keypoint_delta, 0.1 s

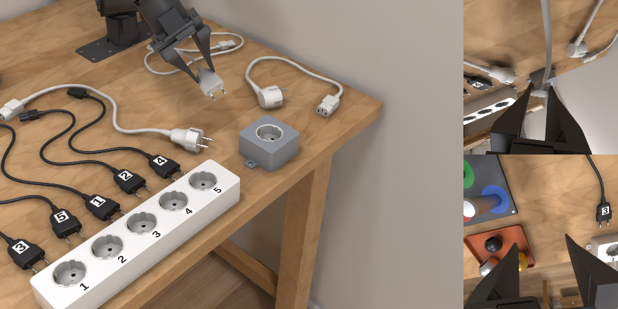R -379 466 369, -2 100 2, 71 0 70, 75. L -42 487 760, 54 80 -26, 82 -44 37, 27. Camera 585, 1 66 75, 100 -1 0

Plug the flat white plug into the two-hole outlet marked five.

L504494488496501498512498514
